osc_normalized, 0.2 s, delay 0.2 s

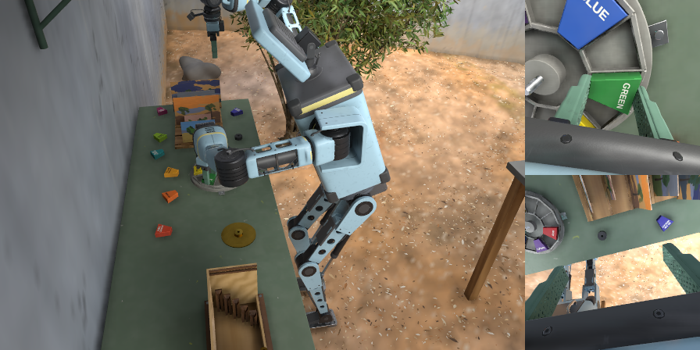R 406 -360 405, 0 0 -100, 0 -100 0, 110. L 459 16 37, 0 -1 -100, 47 88 -1, 49. Base. Camera 400 1376 1071, -8 -79 -61, -99 11 -1

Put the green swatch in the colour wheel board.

[0.000, 0.000, 0.000, 0.000, 0.000, 0.000, -1.00, -0.001, -0.001, -0.002, 0.000, 0.000, 0.000, -0.12, 0.000, 0.000, 0.000]
